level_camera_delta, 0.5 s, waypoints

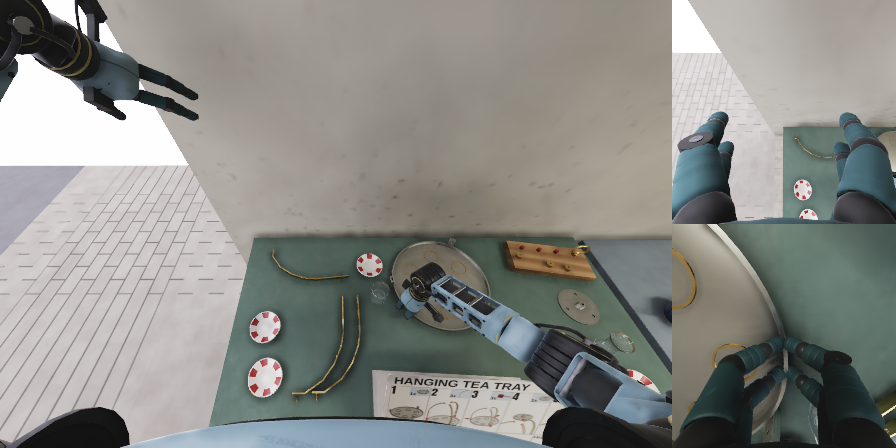R 238 815 282, 0 100 -1, -82 0 -58, 0, tips 18 -6 130, 19 7 130, -19 8 131, -19 -5 130. L -330 226 450, 0 77 64, 100 0 0, 112, tips 19 66 131, 19 -66 131, -19 -66 131, -19 66 131. Base. Head 0 52. Camera 834, 0 79 61, 100 0 0

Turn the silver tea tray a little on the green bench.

R493501517501508500501t500526484i500466473m500463473r500532475 L500500501500500500500 B500500500
